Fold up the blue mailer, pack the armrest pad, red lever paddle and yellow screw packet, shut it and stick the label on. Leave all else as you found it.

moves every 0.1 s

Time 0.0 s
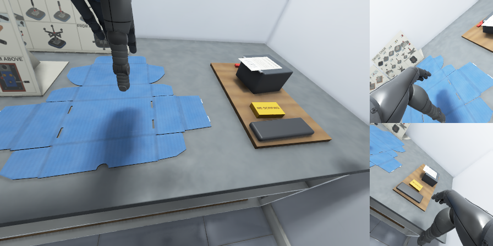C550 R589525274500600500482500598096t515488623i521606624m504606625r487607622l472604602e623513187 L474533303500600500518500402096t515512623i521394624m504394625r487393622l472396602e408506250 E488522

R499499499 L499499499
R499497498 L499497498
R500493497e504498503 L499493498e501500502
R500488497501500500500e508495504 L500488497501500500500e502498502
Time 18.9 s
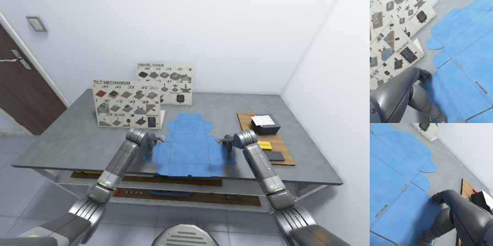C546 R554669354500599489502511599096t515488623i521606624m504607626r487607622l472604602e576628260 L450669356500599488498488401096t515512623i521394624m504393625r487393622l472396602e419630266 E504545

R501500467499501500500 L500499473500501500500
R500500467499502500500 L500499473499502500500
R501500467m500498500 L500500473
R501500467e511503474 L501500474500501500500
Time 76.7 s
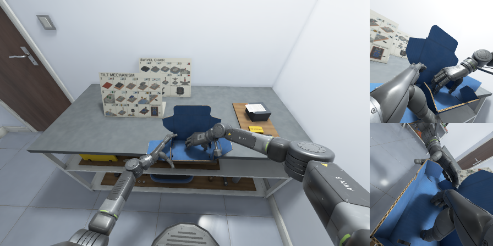C546 R512670359500598518401498511076t514500624i521592625m504592625r488593622l472594608e581592297 L485660349593536508494536407096t514537606i521370607m504369608r490369604l470377586e425636250 E504545

Lt501500500i500508507m500509507r497509508l502508509
L500503503i500512510m500513510r497512510l502512511
L498502504496500500500i500513509m500512509r497512510l500511509
L497501505496501500500i500513508m500512508r496514509l500505504
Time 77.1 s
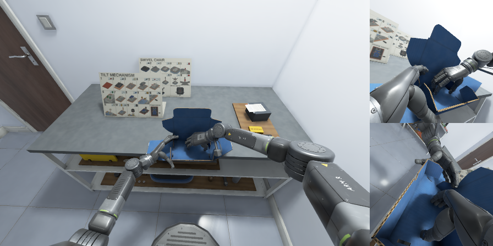C546 R512670359500598518401498511076t514500624i521592625m504592625r488593622l472594608e581592297 L484660349593536508494536407096t514537606i521381616m504381618r491377612l472389598e425636251 E504545

L496501506495501500500t501496503i500506504m500502501r496509506l500499500
L496501506t500495504i500500499m499498498
L497501506495500499500t500492506i500500499m499499498r496506504l500501500
L497501506495500499500r496506503
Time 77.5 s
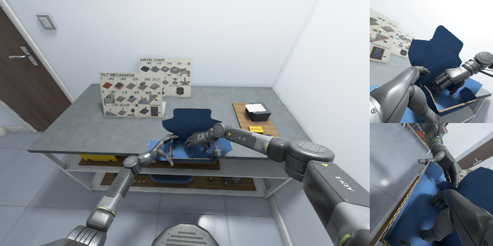C546 R512670359500598518401498511076t514501624i521592625m504592625r488593622l472594608e581592297 L483658351593536506494533406096t515533609i521387619m505383619r492384617l472391599e423636253 E504545

L496501507495500500500
L497501508
L497501508496500500500
L498501507496500500500
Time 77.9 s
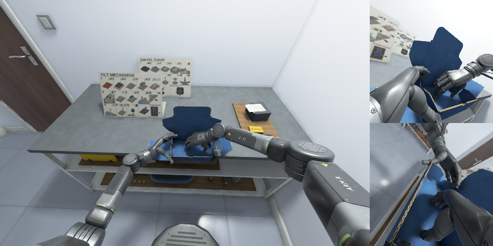C546 R512670359500598518401498511076t514501624i521592625m504592625r488593622l472594608e581592297 L482657353593536505494531405096t514530611i521388619m505385619r492387618l472394601e422635254 E504545

L499502505496500500500
L500503504
hold
hold
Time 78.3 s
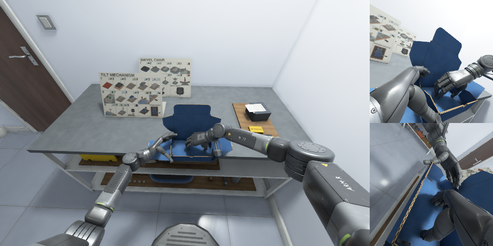C546 R512670359500598518401498511076t514500624i521592625m504592625r488593622l472594608e581592297 L482657354593536505494530405096t514530611i521388619m505385619r492387618l472394601e421634255 E504545

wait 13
L500504503
L500505504
hold
L500506505
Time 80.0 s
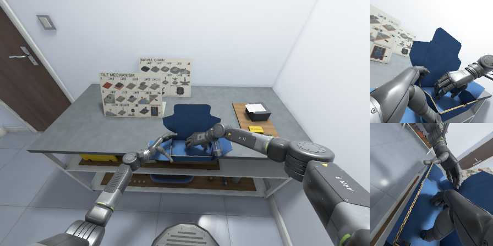C546 R512670359500598518401498511076t514501624i521592625m504592625r488593622l472594608e581592297 L482657354593536505493530405096t514530611i521388619m505385619r493387618l472394601e421634256 E504545

L500506505
L500506505
Lt500498502i500501501
Lt500497503m499501501
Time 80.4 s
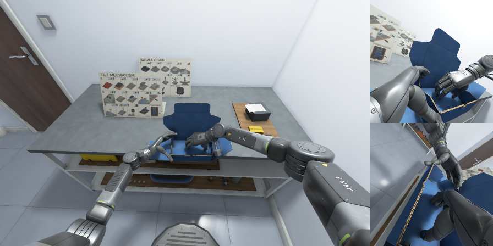C546 R512670359500598518401498511076t514501624i521592625m504592625r488593622l472594608e581592297 L481657355593536505493530405096t515530611i521388619m505385619r493387618l472394601e422634257 E504545

Lt500496503i500502501
Lt500495503i500503501m499502501r494503502l500499499
L500507502i500502502m499503502r494505503l500501500
Lt500497502i500503502m499504503r494506504l500501501
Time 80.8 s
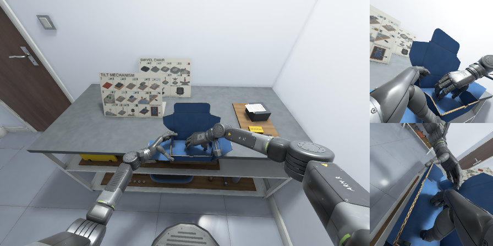C546 R512670359500598518401498511076t514501624i521592625m504592625r488593622l472594608e581592297 L482657355593536505494531405096t516524615i521390621m505385620r493387618l473395602e422634257 E504545

Lt500496502i500504502m499505503r494507504l499500500
Lt500493503i500506502m499506503r494507503l499500500
Lt500492503i500505502m499506502r494507502l499502501
Lt500492503i500505502m499506502r494507502l500502501
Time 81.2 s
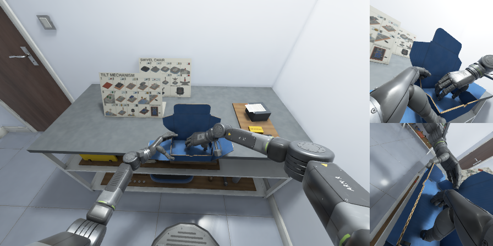C546 R512670359500598518401498511076t514501624i521592625m504592625r488593622l472594608e581592297 L482657355593536505494531405096t515519618i520396624m505390623r493391620l472397603e422634257 E504545

Lt500491504i500508504m499509503r494508501l500503502
Lt500489504r494508501l500503502
Lt500488503i500507502m499507501r494507501l500503502
Lt500486503i500506501m499507500r494506501l500504502
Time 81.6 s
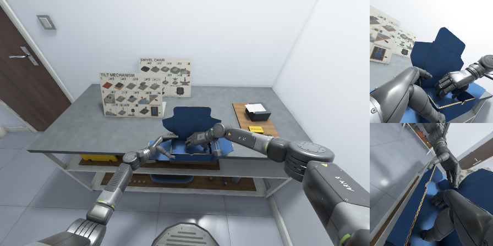C546 R512670359500598518401498511076t514501624i521592625m504592625r488593622l472594608e581592297 L481657355593536505493531405095t515511622i520404627m505398626r493398620l472400605e422634257 E504545

Lt500487503i500506501m499506500r494506501
Lt500486503i500506500m499506500r495506501l500503501
R503514499 Lt500478505i500512499m499512500r495509501l501506502
R503511499 Lt500484504i500507498m499509500r495512501l501508503
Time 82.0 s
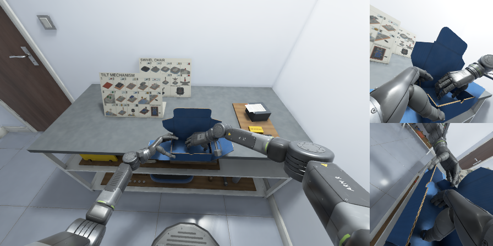C546 R512670359500598518401498511076t513501624i520592625m504592625r488593622l472594608e581592297 L481657355593536504493530405084t515509623i520414627m505405625r493401620l472404606e422634257 E504545

R503507499 Lt500488503i500501498m499505500
R503500497 Lt500493502i501494499m499499500
R502493497 Lt500493502
R501489498 Lt499494502i500495500
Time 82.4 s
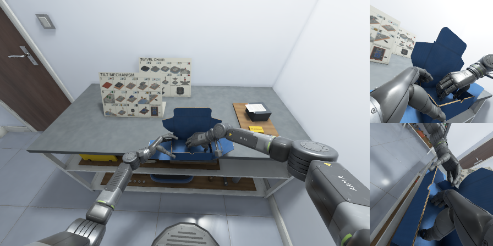C546 R513669357501599517401499512075t515502624i521592626m504592625r488593622l472594608e583591296 L481657355593536505493531405084t516511623i521413626m505410625r493403620l472408608e422634256 E504545

R500489500t500499500m500501500 Lt499495501m499498500
R500494500
Lt499496501i500498500
Lm499498500
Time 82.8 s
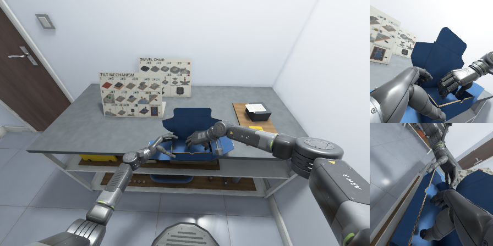C546 R513666357502598517401500511076t515501624i521592626m504592625r488593622l472594608e584589296 L481657355593536506494531405087t516511623i521409626m505409625r493404620l472409608e422634255 E504545

Lt499497501
R500498501t500504500i500499499m500497500r500497500l500498501 Lt499497501
R500492502500499500500t500510500i500493499m500491500r500492500l500492502
R500484504t500513500i500489500m500488500r500488500l500489502
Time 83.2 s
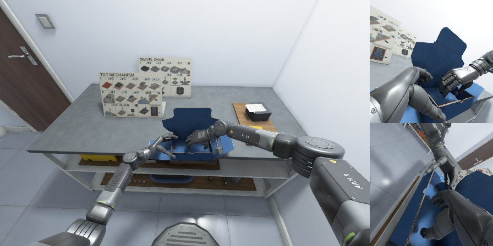C546 R513664357502598517401500511065t515507624i521587625m504587625r488588622l472588609e584588296 L481657355593536505494531405089t516513623i521409626m505408625r493404620l472409608e422634255 E504545

R500473506500497500500t500512500i500487500m500488500r500488500l500489501
R501463509500496500500t500504500i500497500m500499500r500494500l500495500
R504460510499496501500t501515498i500492499m500497499r500495500l500496499
R507462510499497502500t500501500i500497500m500496500l500498499
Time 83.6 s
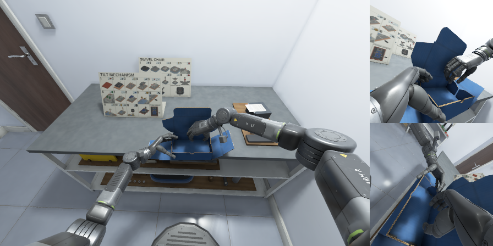C546 R514648361500599517400499506043t515520624i521577625m504580625r488578622l472579609e586581298 L481657355593536505494531405089t516512623i521409626m505408625r493404620l472409608e422634255 E504545

R517468509498498504500t500504500m500497500l500498500
R528472509496500506500t501515497i500491499m500494499
R535478509495501508500t500500501i500499500m499500500
R538480509495500508500t500495501i500501501m500499501
